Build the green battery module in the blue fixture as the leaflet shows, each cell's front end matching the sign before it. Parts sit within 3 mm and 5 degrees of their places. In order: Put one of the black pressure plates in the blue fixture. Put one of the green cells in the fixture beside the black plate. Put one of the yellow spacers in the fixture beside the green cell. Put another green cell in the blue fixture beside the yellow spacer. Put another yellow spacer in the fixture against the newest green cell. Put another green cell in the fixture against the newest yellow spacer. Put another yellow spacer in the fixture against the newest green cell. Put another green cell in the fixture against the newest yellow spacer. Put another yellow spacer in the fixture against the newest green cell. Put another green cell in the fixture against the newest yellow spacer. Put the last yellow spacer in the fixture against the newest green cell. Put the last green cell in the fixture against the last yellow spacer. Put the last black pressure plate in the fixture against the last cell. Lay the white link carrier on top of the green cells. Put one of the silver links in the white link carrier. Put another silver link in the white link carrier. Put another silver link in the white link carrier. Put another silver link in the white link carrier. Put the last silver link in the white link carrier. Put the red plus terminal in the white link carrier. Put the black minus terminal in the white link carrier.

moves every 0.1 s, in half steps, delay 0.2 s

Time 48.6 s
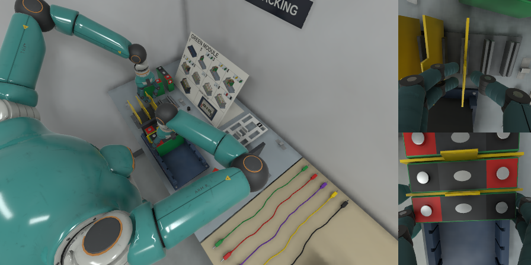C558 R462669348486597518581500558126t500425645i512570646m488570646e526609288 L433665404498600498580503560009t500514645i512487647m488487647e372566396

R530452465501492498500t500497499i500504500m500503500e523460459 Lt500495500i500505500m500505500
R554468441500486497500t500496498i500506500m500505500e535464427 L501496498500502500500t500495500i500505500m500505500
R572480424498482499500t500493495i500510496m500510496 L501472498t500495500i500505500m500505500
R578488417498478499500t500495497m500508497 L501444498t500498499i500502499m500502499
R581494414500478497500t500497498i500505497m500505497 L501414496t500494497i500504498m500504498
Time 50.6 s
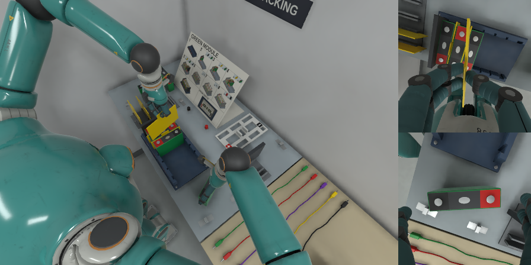C558 R508660299483598511551499586126t500418642i512581643m488581642e530588220 L462635344493600507564509424000t500508645i512493646m488493647e402551375

L505584488500510500500
L501560498e521524500
R500498500 L500530500
hold
hold
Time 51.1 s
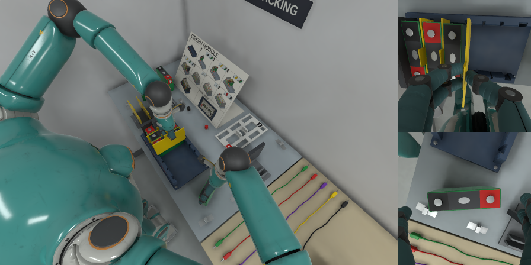C558 R508660299483598511551499586126t500418642i512581643m488581642e530588220 L463651342494600507558510419000t500508645i512492647m488492647e412559374

hold
hold
hold
hold
R499502502
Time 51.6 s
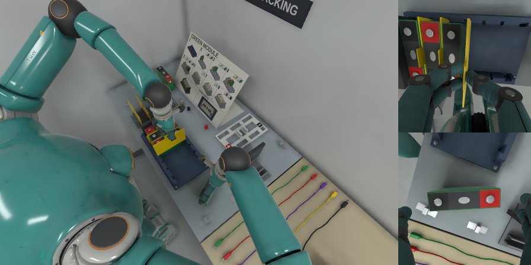C558 R508660299483598511551499586126t500418642i512581643m488581642e530588220 L463651342494600507559509419000t500508645i512492647m488492647e411559375

hold
hold
hold
R501520498500498500500t500503502i500498501 L497504513
R501540496t500506503i500495502m500498501 L491510522501500498500
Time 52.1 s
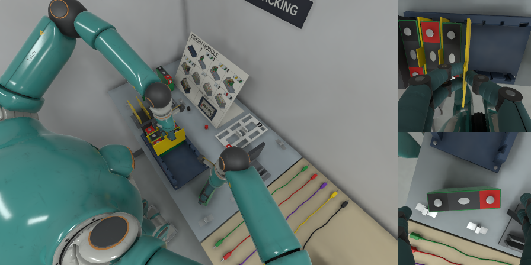C558 R508660299483598511551499586126t500418642i512581643m488581642e531588221 L463651342494600507559509419000t500508645i512492647m488492647e411559375

R501546498t500502501i500498501m500501500 L493514517
R500540500t500504502i500497502m500498501 L498512506
R500534500t500506502i500495502m500496502 L500518500
R498524499t500508503i500493502m500494502 L500526500
R500512500t500497498i500501499m500499501 L500536500
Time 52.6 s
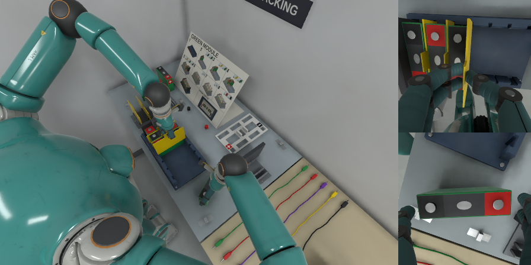C558 R508671299483598510550499587126t500425645i512576645m488579644e532593222 L462656345494600508559510420000t500508645i512492647m488493647e411561377

L500542500
Rt500492497i500505499 L502536501
Rt500497499 L502526501
Ri500501500 L499514502
hold
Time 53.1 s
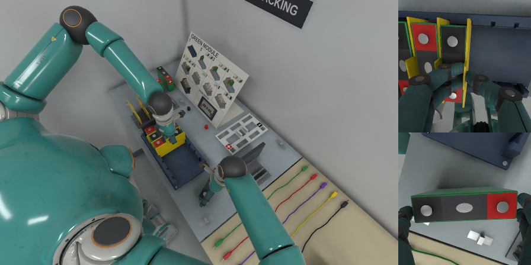C558 R508672299483598511550499587126t500420642i512579644m488579644e532594222 L462664345494600508559509419000t500508645i512493646m488493646e414566377

hold
hold
R499502502t500506503i500494503m500495503e502494501 Lt500492497i500506498m500506498
Rt500514503i500487503m500488503 L499496502t500497499i500502499m500502499e498494499
R499502502i500487502m500487502 L493472505500496500500t500501500i500499500m500499500e487480499
Rt500507501i500495501m500499500 L485444514500488500500t500502500i500498500m500498500e466462505
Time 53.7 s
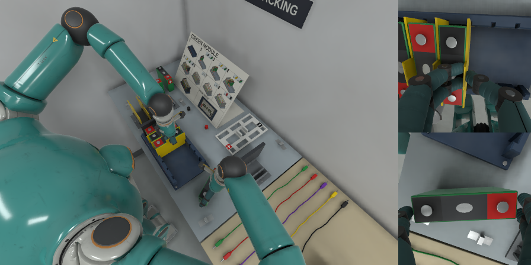C558 R508673299483598510550499587126t500422644i512577645m488577645e532593223 L462664345494600507559509419000t500508645i512493647m488493646e414566377

Rt500506503i500494503m500497502 L459438538500462497500t500503499i500496500m500496500e432452523
Rt500516506i500485505m500489505 L432446563500438494500t500502499i500495500m500495500e402450536
Rt500525507i500477506m500478506 L418462575497426495500t500504499i500495500m500495500e392462538
Rm500480506 L417478576498424496500t500503500i500496500m500496500e393474534
Rt500529506i500475504m500478505 L417488576500424497500t500502500e396484528
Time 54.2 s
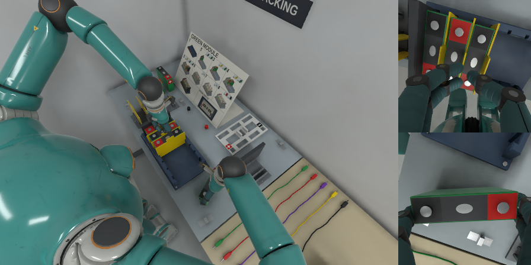C558 R508672299483598510550499587126t500428645i512571647m488572647e532593223 L449651357496600505586506450008t500513645i512488646m488488646e394555383

R498498499i500475504 L417492576500424497500e394492524
R497478500 L416500578497422497500e396500518
R492452506500502500500 L417506576498424499500e397506514
R473428527501508498500 L418512575497426500500
R454414550501516498500 L421522572497430500500e409532513
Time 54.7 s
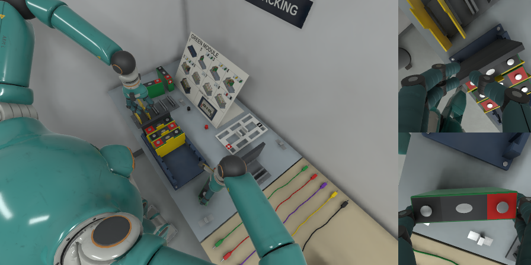C558 R507670299483598510550500587125t500428646i512570647m488571647e532592223 L429650375497600500599503513012t500515645i512486647m488486647e365554390

R433430567499520502500 L438538555499446502500e435550520
R424442577499524502500 L463538536502464501500e459542517
R419456583502526501500 L484520518502482501500e482522508
R416468583502528501500 Le497506503
R419480580502526501500
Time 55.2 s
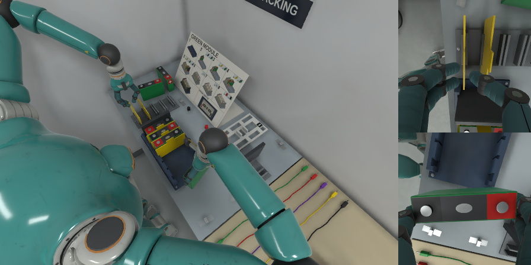C558 R489652318486598514566499575125t500428646i512570647m488571647e536592245 L413657390497600497580504560012t500515645i512486647m488486647e349563393

R424488577502524501500
R437500562500522503500
R452508548500516503500
R472516526502510501500e487510539
R488520511e495508514
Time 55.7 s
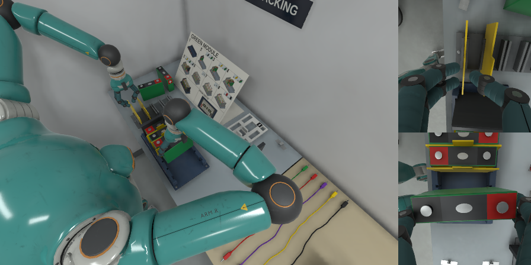C558 R471651337488598516580500559125t500428646i512570647m488570647e532595275 L413657390497600498580504560012t500515645i512486647m488486647e349563393

R499512502e500506500
R501502498e501502498
Re501498496
hold
hold
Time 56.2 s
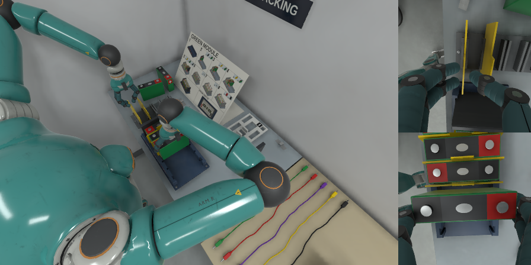C558 R469655338488598517581499558125t500428646i512570647m488570647e531597277 L413657390497600498580504559012t500515645i512486647m488486647e349563393

R497510503502500501500 L498504499t500502500i500498500m500498500
R496524507503500503500 L500506500
R495534506503500503500 L497522500500500497500
R496536505 L496538499
R496536505502500501500 L497538497500502497500
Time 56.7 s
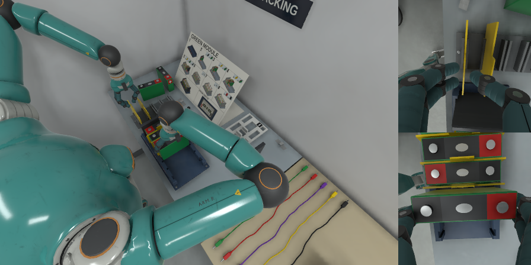C558 R469660339487597519581499558125t500428646i512570647m488570647e531601277 L413659390497600498580504559016t500517645i512484647m488484647e349564394

R496530505 L498528499
R497520500 L498514499
R498512499
R500504500
Ri500474504m500480504
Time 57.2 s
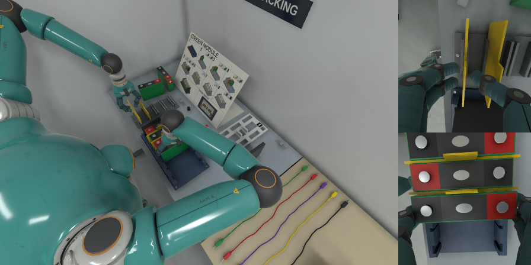C558 R468668340487597519581499558125t500428646i512570647m488570647e530606278 L412665389498600497581503559016t500517645i512484647m488484647e351566395

hold
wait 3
R498492499
hold
L500500500
hold
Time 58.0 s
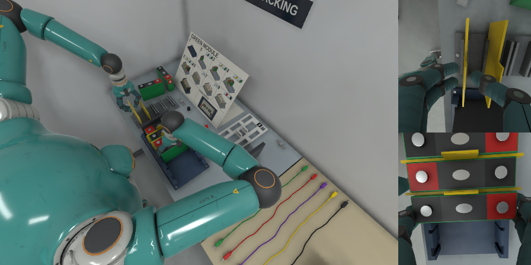C558 R468669340487597519581499558125t500428646i512570646m488570647e530606278 L412665389499600497581503559016t500517645i512484647m488484647e351566395

hold
R500504500t500521505i500481504m500486504 L500502500t500496500i500504500m500504500
R500502500t500507503i500494502m500495502 Li500505500m500505500
R503466500t500499500i500501500m500501500 Lt500496500i500505500m500505500
R513428501498500499500t500498500i500502500m500502500e505448494 Lt500496500i500505500m500505500
R546412506495500496500t500497499i500504500m500503500e507434480 Lt500496500i500505500m500505500
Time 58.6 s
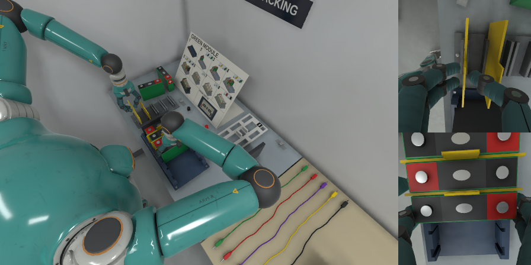C558 R468667340487597519581499558126t500426646i512571646m488571647e530605278 L413665389498600497581503559009t500513645i512488647m488488647e351567395

R578422508491500495500t500492496i500509497m500509497 L500494500t500496500i500505500m500505500
R603438513490500494500t500493496i500508496m500508496 L501470498t500496500i500505500m500505500
R616456514487500491500 L501442498t500499500i500502500m500502500
R622468516488500489500 L500408500t500496498i500503498m500503498
R623480518488500489500 L503388497500502500500t500492496i500506497m500506497e470462474
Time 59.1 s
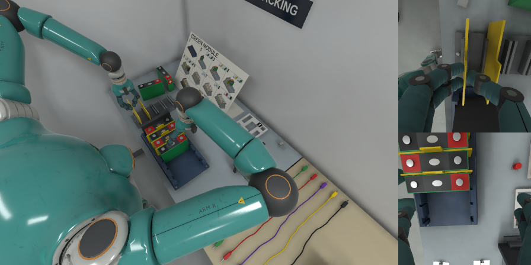C558 R493647343493599511581500558126t500419642i512580643m488580643e532592271 L413657389499600497581503559001t500510646i512492647m488492647e348564394

R622490516488500489500t500499500 L521386479502516501500t500489495i500508496m500508496e497456476
R616496514488500489500 L545394457502534501500e527456481
R594502511492500491500 L568414437502550501500e560454486
R563510507495500493500 L581440422503562503500e590458489
R531504504498500496500 L589460413503570503500e604462485
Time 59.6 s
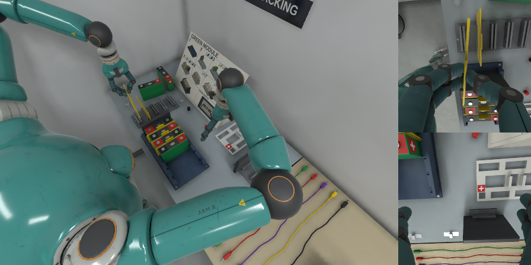C558 R522645346500600501581500558126t500418642i512581642m488581643e532591271 L424630379498600500594502533000t500508645i512493646m488493646e351553388

L590476409502572504500e614472483
Re501502498 L593486409500572503500e618486478
R499498502 L595494407500574503500e620496472
Re496492502 L593506409500574503500e622504464
L592522410500572506500e622518461
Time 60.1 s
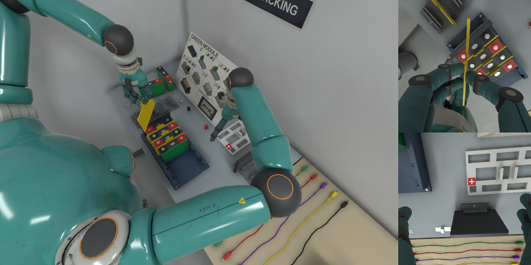C558 R525645346501600500581499558126t500418642i512581642m488581643e532591272 L449625354495600504594506465000t500508645i512493646m488493646e382547382

L589536413500570506500e619530455
L580558421499564504500e611546459
L557580444499546502500e585550470
L532596470500526500500
L512586489500512500500
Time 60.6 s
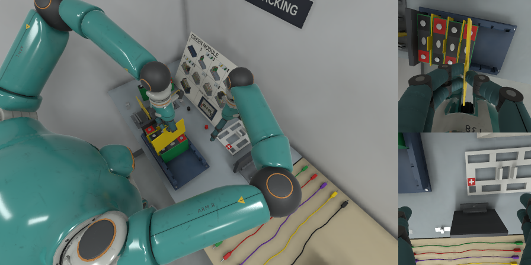C558 R525646346501600500581499558126t500418642i512581642m488581643e532591272 L469640335493599507561510422000t500508645i512493646m488493646e413556371

L503564500
L499534502
hold
L500500500
hold
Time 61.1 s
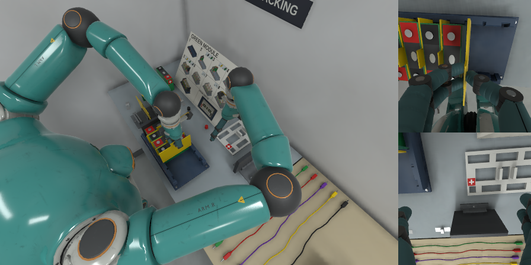C558 R525646346501600500581499558126t500418642i512581642m488581643e532591272 L469652334493599507559510420000t500508645i512493646m488493646e419564371

hold
hold
hold
R500500500
hold
hold
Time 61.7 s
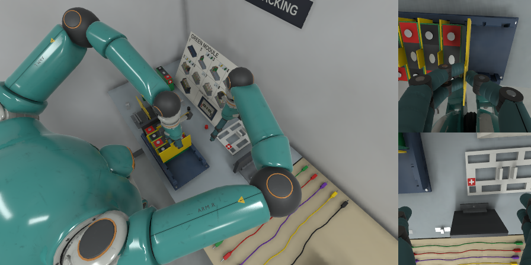C558 R525646346501600500581499558126t500418642i512581642m488581643e532591272 L469652334493600507559510420000t500508645i512493646m488493646e419564371

Rt500510504i500494504m500492504 L492502509500500497500
Rt500513504i500490504m500489504 L485504517
Ri500490504m500489504 L488508514
Ri500489502m500491502 L495512506
Ri500487500m500487500 L500520503
Rt500501500i500488500m500488500 L502526501
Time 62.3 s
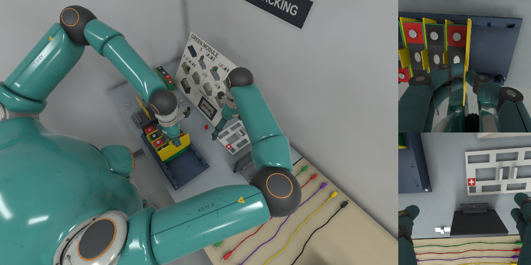C558 R524646346501600500581499558124t500430646i512572646m488571646e532591272 L467653337494600507559509420000t500508645i512493646m488493646e417564373

Rt500505500i500489500m500489500 L500534500
Rt500510500i500488500m500489500 L500540500
Rt500510500i500488500m500488500 L500536500
Rt500509500i500488500m500489500 L500526500
Rt500508500i500488500m500489500 L500514500e505502494
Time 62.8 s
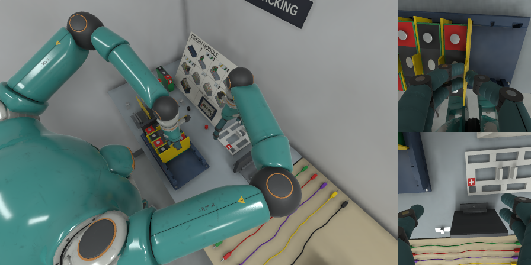C558 R525646346501600500581499558099t500437646i512554647m488554647e532591272 L468662337494600507559509420000t500509645i512493646m488493646e419569373

Rt500508500i500488500m500488500
Rt500509500i500488500m500488500
Rt500510500i500488500m500488500
Rt500510500i500488500m500488500
Rt500510500i500488500m500488500
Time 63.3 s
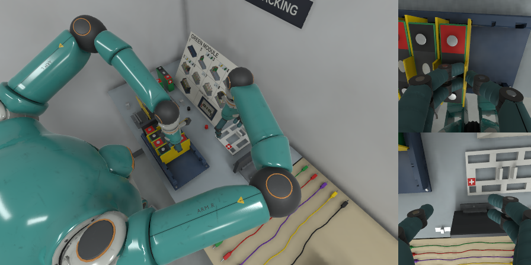C558 R525646346501600500581499558067t500451646i512535647m488535647e532591272 L468664337494600507559509420000t500508645i512493646m488493646e420569373

Rt500509500i500488500m500488500
Rt500511500i500493500m500493500
R502500501t500512500i500495500m500494500
Rt500513500i500496500m500496500
Rt500513500
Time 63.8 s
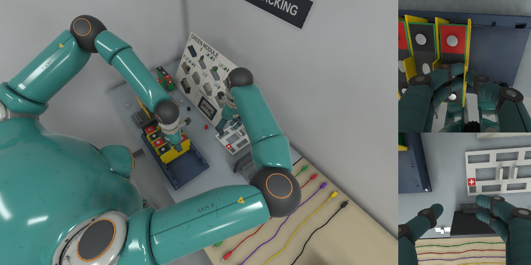C558 R525646346501600500581499558040t500465646i512521647m488522647e532591272 L468664337494600507559509420000t500508645i512493646m488493646e420569373

Rt500503499m500497499
Rt500502500m500499500
Rt500503499i500499499m500498499 Lt500493497i500505498m500505498
Rt500508498i500496499m500496499 Lt500498499i500502499m500502499
Rt500511497i500493498m500493498 L499496502t500501500i500499500m500499500
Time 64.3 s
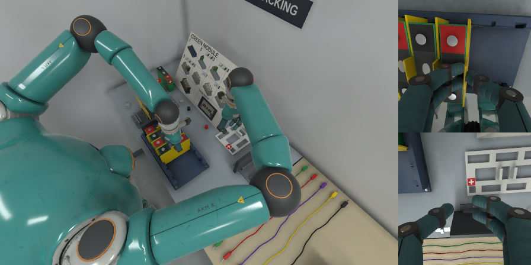C558 R525646346501600500581499558025t500476646i512518647m488518646e532591272 L468664337494600507559509420000t500508645i512493646m488493646e420569373

Rt500501500i500499500m500499500 L499468502t500502500i500498500m500498500
Rt500499501i500503501m500503501 L500440500t500503500i500496500m500496500
L498428499t500504500i500494500m500495500
L498440499m500495500
L500466500t500503500i500496500m500496500
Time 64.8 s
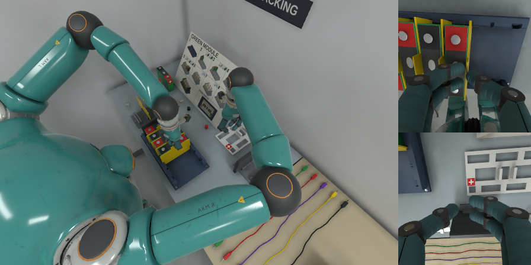C558 R525646346501600500581499558018t500481645i512517646m488517646e532590272 L468653337494600507559509420005t500512645i512490646m488490646e417564373

hold
Lt500501500
hold
L499500507t500506500i500495500m500494500
L494502534501500498500t500514500i500486500m500486500
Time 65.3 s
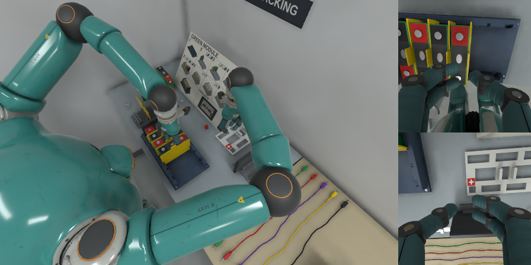C558 R525646346501600500581499558020t500481645i512518647m488518647e532591272 L468649337494600507559509420012t500515645i512486646m488486646e415562373

L486504568501500496500t500521500i500478500m500478500
L478506598500500494500t500526500i500474500m500474500
L474508618500500494500t500528500i500472500m500472500e431506554
L474510624502500494500t500528500i500471500m500471500
L474508624502502494500t500528500i500473500m500471500
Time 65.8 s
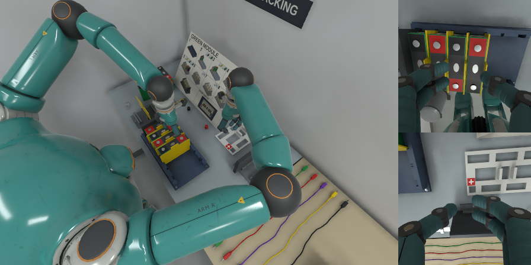C558 R525646347501600500581499558020t500481645i512518647m488518647e532591272 L463650357498600507559507420066t500543646i512459647m488459647e403563383

L474508624502502494500t500528497i500475498m500472497
L474510624502500494500t500522496i500479496m500477495
L474510624502500494500t500513496i500484495
L472510622502500494500i500490496e445518523
L472510622504500493500t500504498
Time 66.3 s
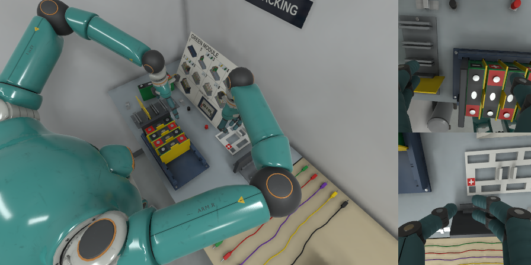C558 R525646346501600500581499558020t500481645i512518647m488518647e532591272 L457653390504600508559505419126t500580643i512423644m488421644e385569394

L474508624504500493500t500504498
L474510624502502494500t500502499
L474510624502502494500
L474512621502500494500t500499500
L474512621502500494500
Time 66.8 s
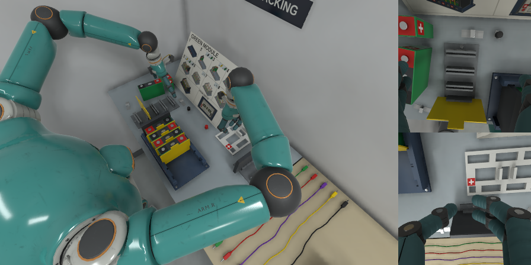C558 R525646346501600500581499558020t500481645i512518647m488518647e532591272 L449656424510599510558502419126t500584641i512418642m488419643e375576399

L474514618502500494500
L476516609504500493500
L481516585
L488514556503502497500
L495508527
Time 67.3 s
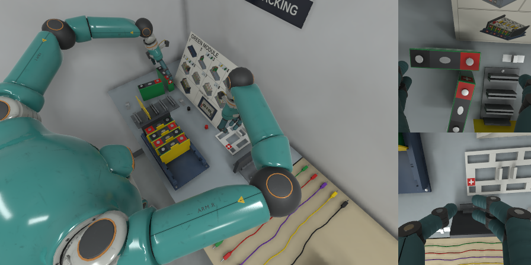C558 R525646347501600500581499558020t500481645i512518647m488518647e532591272 L443659453515598511559500419126t500583641i512418642m488419642e377588402

L499502507
hold
hold
L501520498500498500500t500496502i500503502m500503501
L501540496t500497502i500502501e502510501
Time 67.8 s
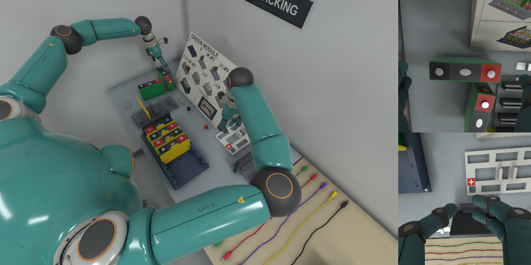C558 R525646346501600500581499558020t500481645i512518647m488518647e532591272 L442660457516598512558500418126t500583641i512418642m488419642e378590402

L500548497501498498500i500503502e502516501
L501542498t500499501i500502501m500502501e502518501
L501530498t500494502i500505502m500505502
L498530499t500499500i500501500m500499499
L502512501t500496502i500504502m500501501
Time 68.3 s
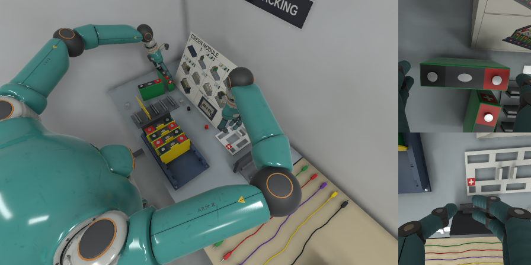C558 R525646346501600500581499558020t500481645i512518647m488518647e532591272 L442671456516598512559500419126t500579643i512422644m488422644e379594402

Lt500503499i500498500m500498500
hold
Li500498499
Lt500494502i500505502m500504502
L499502502t500486502i500514502m500512502
L497502500i500512502m500512502
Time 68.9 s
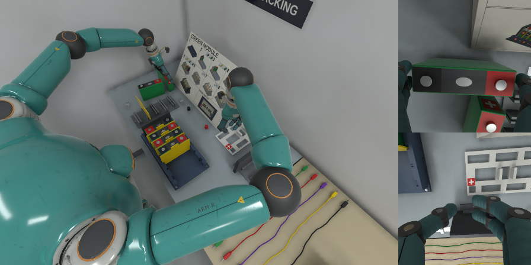C558 R525646346501600500581499558020t500481645i512518647m488518647e532591272 L443673456516598512559500419126t500579643i512423645m488422644e379595402

Lt500493501i500504501m500505501
Lt500490504i500507503m500507503
Lt500479507i500516506m500515506
Lt500470507i500524506m500523506
hold
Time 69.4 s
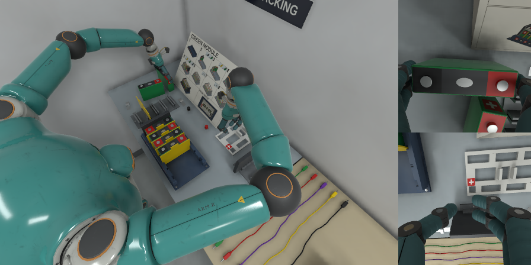C558 R525646346501600500581499558020t500481645i512518647m488518647e532591272 L442673456517598513559500419126t500572645i512428646m488428646e379595402

Lt500470505i500524505m500524505
hold
L501498496
L505482491500504500500
L513460482502510501500
L529430464504518501500
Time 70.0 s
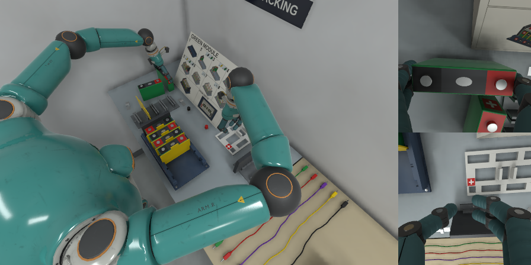C558 R525646347501600500581499558020t500481645i512518647m488518647e532591272 L442672455516598511558500419125t500571646i512429646m488428646e378594402

L539406444504526501500
L543408426503532503500
L546418418503536503500
L545430409500536503500
L543434402500536503500e509456487
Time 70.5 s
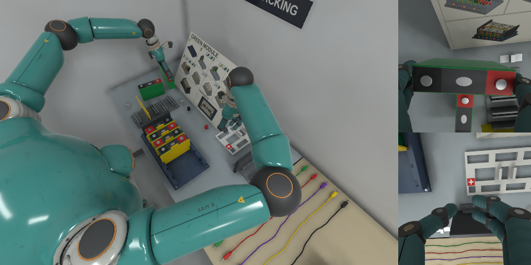C558 R525646347501600500581499558020t500481645i512518647m488518647e532590272 L452652440518598511536504407125t500571646i512429646m488428646e377581400

L541442395499534502500e515460486
L541452390497532503500e520466486
R498502499 L538464387496532505500e525474487
L538470384495532503500e529478485
L535474384495530503500e532480485
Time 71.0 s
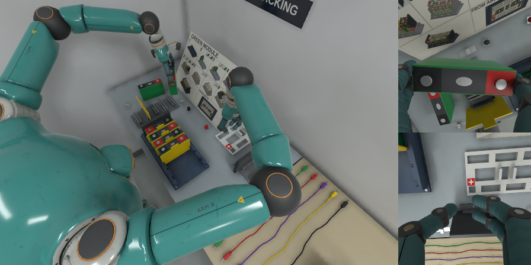C558 R525646347501600500581499558020t500481645i512518647m488518647e532591272 L464640411517598504505503400125t500571646i512429646m488428646e381572397

L534478383493530502500e536484484
L531488380493532502500e540492485
L532482382494532500500e541488480
L529490379494534500500e548492478
L526492379494538500500e550496477
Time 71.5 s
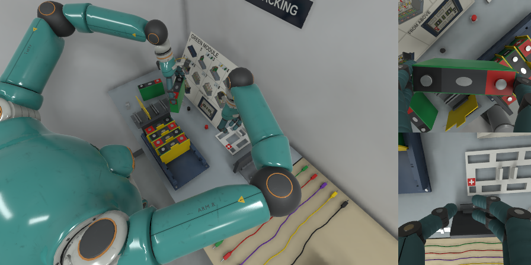C558 R525645347501600500581499558020t500481645i512518647m488518647e532590272 L472635382516599495478499402125t500571646i512429646m488428646e391568392

L523490379496542499500e549496474
L521496380496544499500e552500471
L518506380497546497500t500472504i500525505e553506472
L511514384497546495500e551510473
L497532404500542494500e540516482
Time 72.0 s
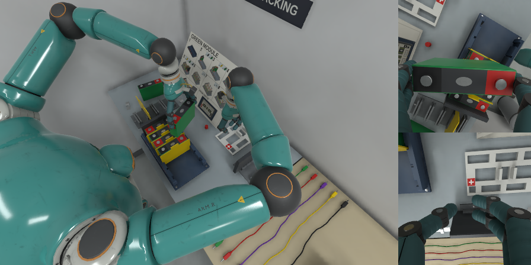C558 R525646347501600500581499558020t500481645i512518647m488518647e532590272 L479635346512598485439496421125t500571646i512429646m488428646e405568385

L485544426500536494500e527518487
L472560459501524498500e513524501
L468558485503512497500e501520508
L473552503e495520512
L485534508500500500500e496514507
